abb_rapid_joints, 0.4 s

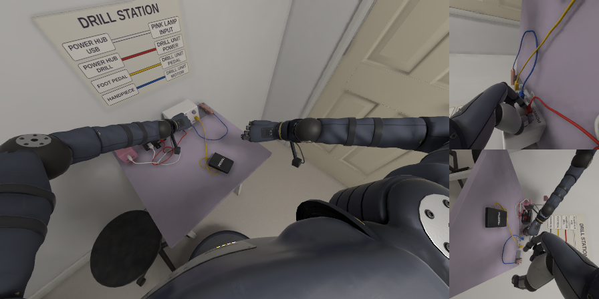R joints 100 89 -127 132 37 -15 -19, 452 -278 152, 71 -11 -69, 20 98 5, 36, tips 15 11 125, 15 82 125, 6 43 74, -10 40 66, -21 39 60. L joints 84 8 -122 64 28 -19 25, 707 -14 49, 67 19 -72, -24 97 4, 3, tips 20 -34 123, 16 -58 126, 7 -45 63, -11 -43 56, -22 -41 51. Torso joints 733. Camera 115 -28 614, 54 -21 -81, -36 -93 0
T_ROB_R: MoveAbsJ [100.3,89.5,-127.4,132.2,36.6,-15.1,-18.8], vmax, fine, tool0;
T_ROB_R: g_MoveTo 36.3;
T_ROB_R: Set_thumb [15.2,11.3,124.7];
T_ROB_R: Set_index [15.3,82.0,125.5];
T_ROB_R: Set_middle [6.4,43.3,74.2];
T_ROB_R: Set_ring [-9.6,40.0,66.1];
T_ROB_R: Set_little [-21.3,38.6,60.0];
T_ROB_L: MoveAbsJ [83.6,8.4,-122.4,64.0,27.8,-18.6,24.7], vmax, fine, tool0;
T_ROB_L: g_MoveTo 2.8;
T_ROB_L: Set_thumb [20.3,-34.1,123.2];
T_ROB_L: Set_index [16.1,-58.5,126.1];
T_ROB_L: Set_middle [6.6,-45.4,63.3];
T_ROB_L: Set_ring [-10.5,-43.2,56.4];
T_ROB_L: Set_little [-22.3,-41.5,51.3];
Set_torso [733.0];

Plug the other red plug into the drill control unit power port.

T_ROB_R: MoveAbsJ [100.2,89.0,-127.4,132.0,36.2,-15.2,-18.2], vmax, fine, tool0;
T_ROB_R: g_MoveTo 36.0;
T_ROB_R: Set_thumb [15.3,11.4,124.7];
T_ROB_R: Set_index [15.0,81.2,125.9];
T_ROB_R: Set_middle [6.6,43.3,73.7];
T_ROB_R: Set_ring [-9.6,40.2,65.4];
T_ROB_R: Set_little [-21.1,38.6,60.1];
T_ROB_L: MoveAbsJ [81.8,9.0,-119.9,63.7,24.7,-21.2,26.0], vmax, fine, tool0;
T_ROB_L: g_MoveTo 0.0;
T_ROB_L: Set_thumb [18.2,-69.0,105.2];
T_ROB_L: Set_index [24.2,-18.4,102.1];
T_ROB_L: Set_middle [6.6,-45.4,62.3];
T_ROB_L: Set_ring [-10.6,-43.3,56.2];
T_ROB_L: Set_little [-21.9,-41.5,51.3];
